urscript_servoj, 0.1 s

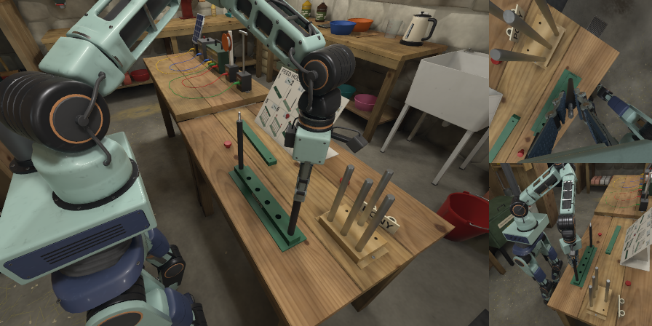R joints -33 60 -76 118 68 65 151, 422 -162 219, 0 0 -100, -73 -68 0, 19. Torso joints 445. Base. Camera 124 -415 621, 37 66 -65, 86 -50 -1
servoj([-0.5822, 1.0415, -1.3281, 2.0602, 1.1788, 1.1320, 2.6416])
rq_move(220)
set_torso([0.445])
set_base([0.000, 0.000, 0.0000])

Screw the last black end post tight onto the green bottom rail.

servoj([-0.5836, 1.0392, -1.3317, 2.0592, 1.1748, 1.1346, 2.6437])
rq_move(181)
